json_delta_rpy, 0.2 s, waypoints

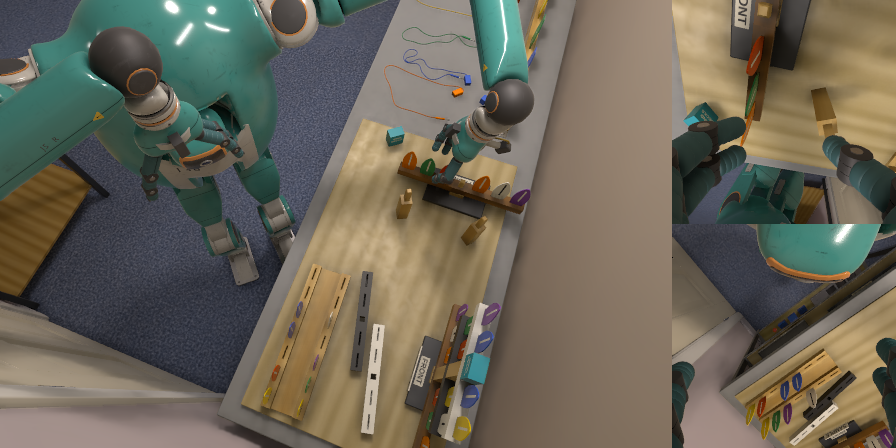R 263 -15 380, 0 0 -100, -19 98 0, 126, tips 0 -75 146, 12 74 147, -12 74 147. L 332 436 186, -19 -20 -96, 80 -59 -3, 55, tips 0 37 146, 12 -35 147, -12 -35 147. Base. Camera 664 57 985, -34 15 -93, 41 91 -1

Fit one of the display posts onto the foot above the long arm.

{"right": {"position": {"x": 0.1, "y": -0.1, "z": 0.0}}, "left": {"position": {"x": 7.6, "y": -49.1, "z": 10.3}, "rotation": {"roll": 2.0, "pitch": -3.2, "yaw": 11.5}, "grip": 0.46, "thumb": {"thumb_x": 0.0, "thumb_y": 1.3, "thumb_z": 0.0}, "index": {"index_x": 0.0, "index_y": -2.0, "index_z": 0.0}, "middle": {"middle_x": 0.0, "middle_y": -2.0, "middle_z": 0.0}}, "base": {"forward": -0.1, "left": -0.1, "turn_left": 0.0}}
